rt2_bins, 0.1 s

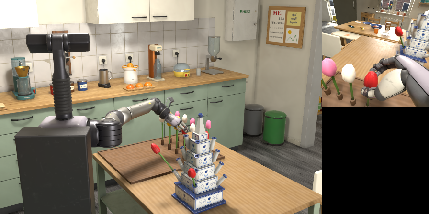R 538 -492 175, 26 -60 -76, -92 -40 0, 33, tips 12 15 105, 20 61 106, 5 61 106, -8 34 55. Base. Camera -1265 -337 833, 96 -2 -28, -2 -100 -1

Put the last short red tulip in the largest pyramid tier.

0 128 128 128 128 128 128 182 128 129 128 128 127 128 128 127 128 128 128 128 128 128 128
